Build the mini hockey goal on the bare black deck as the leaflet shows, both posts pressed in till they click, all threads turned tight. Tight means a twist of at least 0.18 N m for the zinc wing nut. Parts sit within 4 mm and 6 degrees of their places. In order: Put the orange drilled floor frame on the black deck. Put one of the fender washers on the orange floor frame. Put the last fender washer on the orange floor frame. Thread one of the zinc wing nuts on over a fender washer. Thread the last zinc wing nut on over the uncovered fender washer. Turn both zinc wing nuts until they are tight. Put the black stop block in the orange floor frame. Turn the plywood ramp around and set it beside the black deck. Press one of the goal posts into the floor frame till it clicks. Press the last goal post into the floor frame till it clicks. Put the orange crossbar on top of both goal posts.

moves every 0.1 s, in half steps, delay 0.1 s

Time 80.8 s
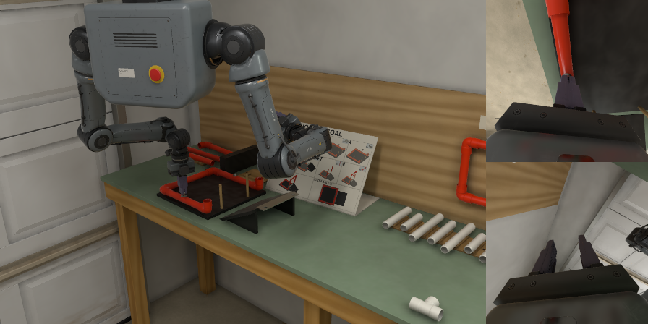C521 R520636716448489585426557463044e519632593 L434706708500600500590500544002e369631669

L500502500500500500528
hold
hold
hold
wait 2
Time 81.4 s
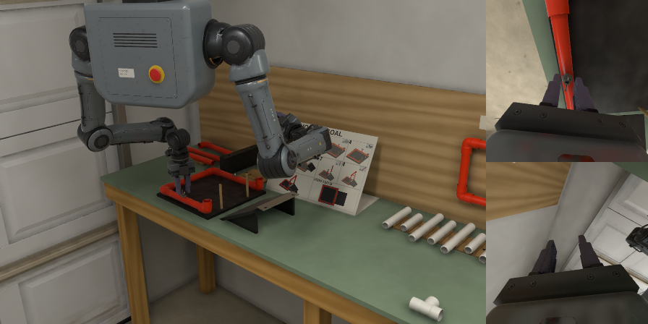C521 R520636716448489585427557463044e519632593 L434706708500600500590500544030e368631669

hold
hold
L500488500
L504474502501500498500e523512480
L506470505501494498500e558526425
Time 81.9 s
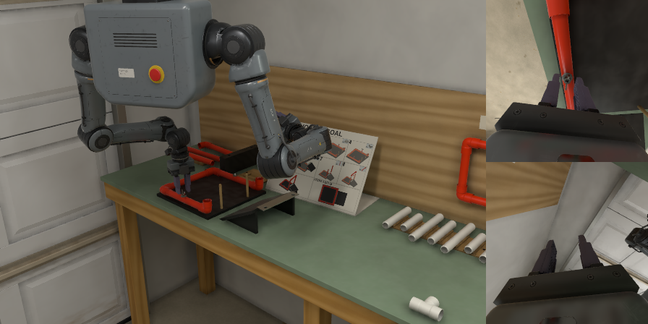C521 R520636716448489585427557463044e519632593 L434704708500600500590500544030e369631669

L500478500500484500500e577526399
L495488491499476502500e561514414
L494490499501464503500e532506440
L497492501499452502500e509502456
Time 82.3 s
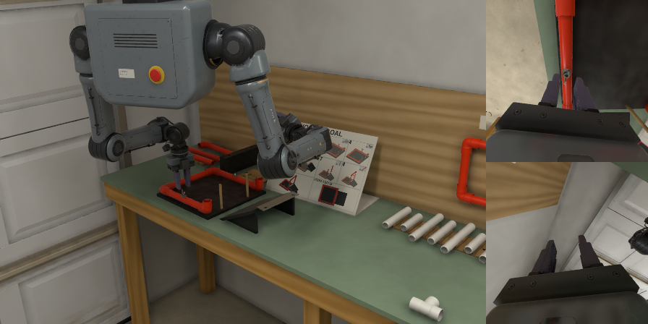C521 R520636716448489585427557463044e519633593 L434699707501600500583500556030e382636652

L500494500500444500500e498500466
L500494500500440500500
L500494500500440500500
L500494500500442500500
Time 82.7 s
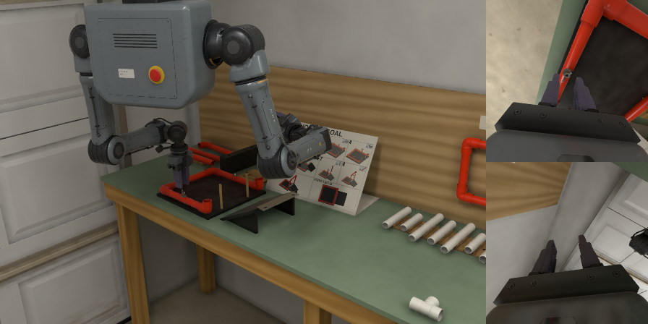C521 R520636716448489585427557463044e519633593 L434698708501600499551500586030e384636644

L500494500502442501500
L500494500502440501500
L500494500500440500500
L500494500500442500500
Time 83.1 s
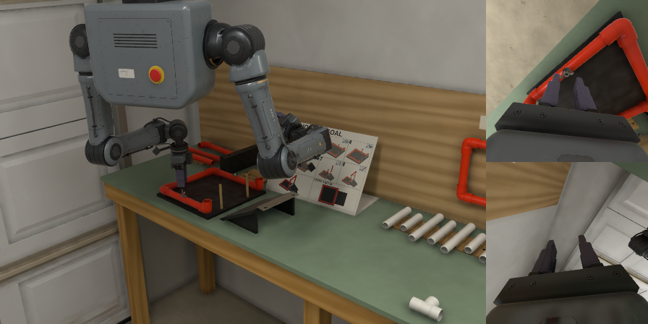C521 R520636716448489585427557463044e519633593 L433697708500600500508500600030e383636641

L500494500500442500500
L500494500500440500500
L500496500500440500500
L500496500500442500500
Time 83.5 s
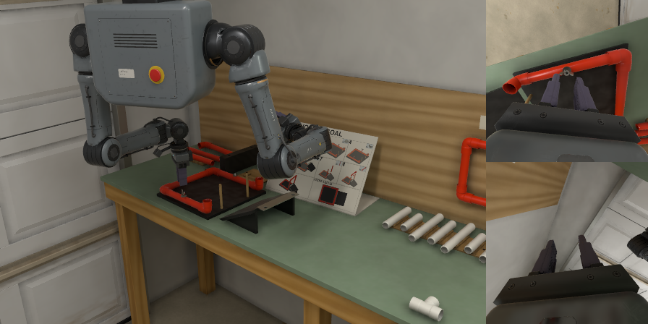C521 R520636716448489585427557463044e519633593 L434695708500600500462500593030e382635638

L500494500500442500500
L500494500500440500500
L500494500500440500500
L498492504501444498500
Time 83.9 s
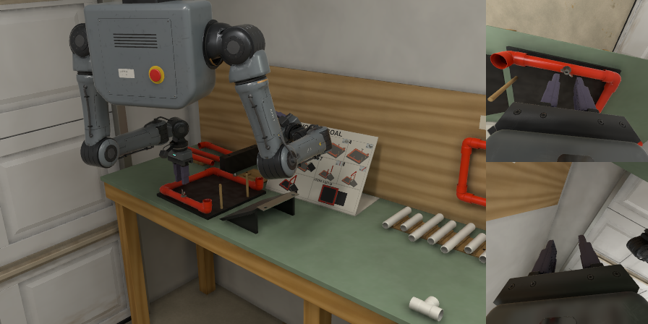C521 R520636716448489585427557463044e519633593 L434694708500600500429500570030e380635637

L495490511503448499500
L486482531505456498508
L471466568512470497500
L460452596518480495500
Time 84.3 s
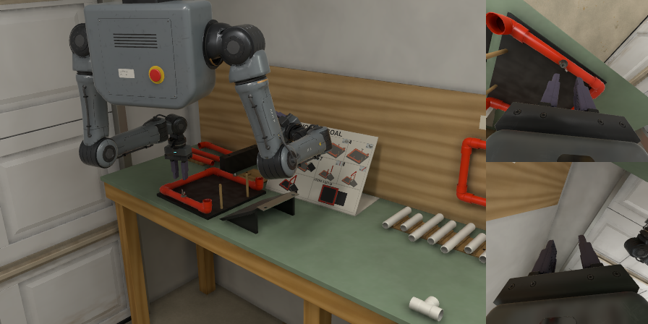C521 R520636716448489585427557463044e519633593 L431691713501600503406500535030e379635637

L455446607520482496500
L457450599520482496500
L462456588518484495500
L470466570515488496500
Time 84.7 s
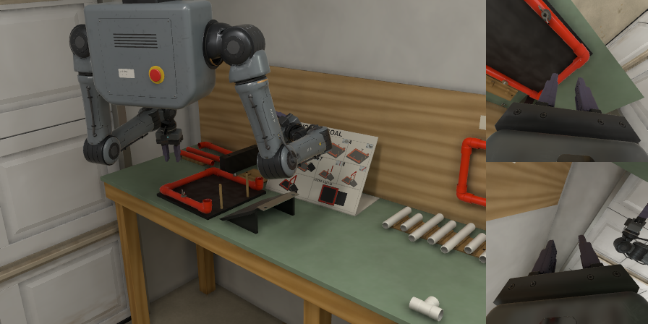C521 R520636716448489585427557463044e519633593 L421680735503598518402499521038e380636644

L481476546510492498500
L488486527505496498500
L495496511
hold
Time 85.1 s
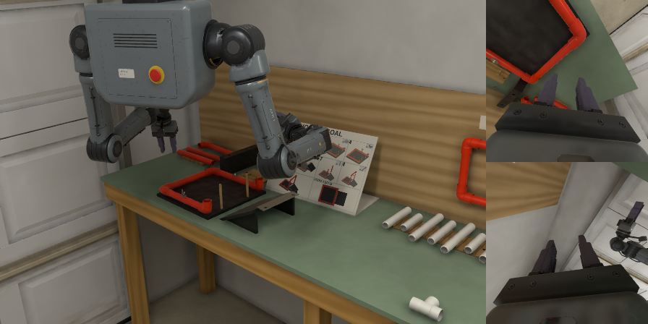C521 R520636716448489585426557463044e519633593 L418675744504597524401500516038e381636649

hold
hold
B505499493
B514496479
B526492463
